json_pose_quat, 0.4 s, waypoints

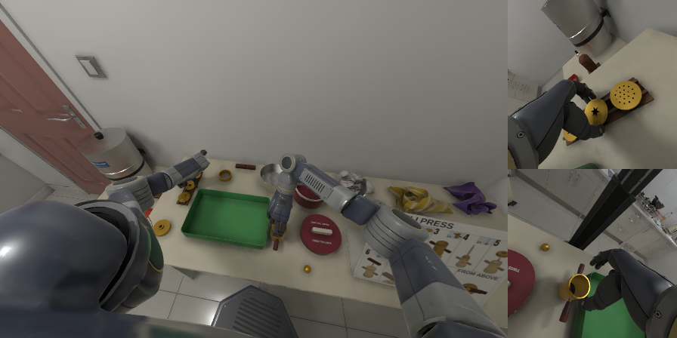R 395 25 147, 0 -1 -100, -100 1 0, 75, tips 15 2 125, 24 92 126, 7 91 125, -10 40 66, -21 39 59. L 486 535 23, 0 0 -100, 19 -98 0, 55, tips 15 -11 125, 24 -82 125, 6 -81 126, -10 -40 61, -21 -40 55. Base. Head 20 49. Camera 108 29 759, 62 23 -75, 35 -94 0
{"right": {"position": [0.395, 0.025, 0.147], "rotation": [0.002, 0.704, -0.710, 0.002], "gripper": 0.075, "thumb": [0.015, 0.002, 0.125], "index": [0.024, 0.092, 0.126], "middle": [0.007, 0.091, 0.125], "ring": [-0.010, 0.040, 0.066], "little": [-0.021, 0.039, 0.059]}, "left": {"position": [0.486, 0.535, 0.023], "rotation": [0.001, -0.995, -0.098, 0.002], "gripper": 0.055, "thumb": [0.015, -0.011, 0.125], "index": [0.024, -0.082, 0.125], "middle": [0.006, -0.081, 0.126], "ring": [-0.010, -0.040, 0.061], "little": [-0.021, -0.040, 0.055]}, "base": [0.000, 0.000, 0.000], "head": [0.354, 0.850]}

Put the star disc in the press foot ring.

{"right": {"rotation": [0.001, 0.701, -0.713, 0.002], "middle": [0.006, 0.092, 0.125], "little": [-0.020, 0.039, 0.059]}, "left": {"position": [0.486, 0.535, 0.045], "rotation": [0.001, -0.995, -0.101, 0.001], "gripper": 0.040, "thumb": [0.015, -0.017, 0.124], "index": [0.024, -0.080, 0.125], "middle": [0.006, -0.078, 0.125], "ring": [-0.010, -0.042, 0.059], "little": [-0.021, -0.040, 0.054]}, "head": [0.346, 0.848]}
